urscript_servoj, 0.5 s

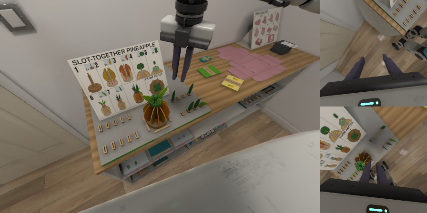R joints 115 43 -95 103 -71 97 103, 438 -191 279, 2 -1 -100, -69 -73 -1, 20. L joints -12 126 14 87 125 -91 -29, 407 472 333, 0 0 -100, -57 -82 0, 70. Torso joints 369. Base. Head -18 52. Camera 142 -23 531, 59 -19 -79, -31 -95 0
servoj([2.0056, 0.7486, -1.6664, 1.7928, -1.2365, 1.6914, 1.8050]) # right
rq_move(215) # right
servoj([-0.2027, 2.2040, 0.2450, 1.5254, 2.1883, -1.5929, -0.4981]) # left
rq_move(116) # left
set_torso([0.369])
set_base([0.000, 0.000, 0.0000])
set_head([-0.3139, 0.9058])

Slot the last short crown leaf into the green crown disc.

servoj([1.8483, 1.1401, -1.7288, 1.8881, -1.4569, 1.5963, 0.7845]) # right
servoj([-0.2022, 2.2035, 0.2439, 1.5275, 2.1866, -1.5915, -0.4971]) # left
set_base([0.000, 0.000, -0.0001])
